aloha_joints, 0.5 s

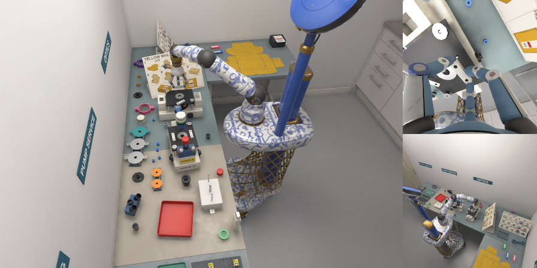R joints 13 51 -48 79 38 67 85, 471 -360 993, -1 0 -100, -87 -50 1, 40, tips 0 -41 147, -2 -1 142, -35 21 146. Torso joints 592. Base. Camera 505 1077 2093, -9 -66 -75, -99 13 0
[0.230, 0.888, -0.832, 1.381, 0.666, 1.169, 1.481, 0.28, 0.000, -0.041, 0.147, -0.002, -0.001, 0.142, -0.035, 0.021, 0.146, 0.592, 0.000, 0.000, 0.000]

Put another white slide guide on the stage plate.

[0.220, 0.909, -0.848, 1.394, 0.697, 1.154, 1.459, 0.17, 0.000, -0.033, 0.145, -0.002, -0.001, 0.142, -0.029, 0.012, 0.144, 0.592, 0.000, 0.000, 0.000]
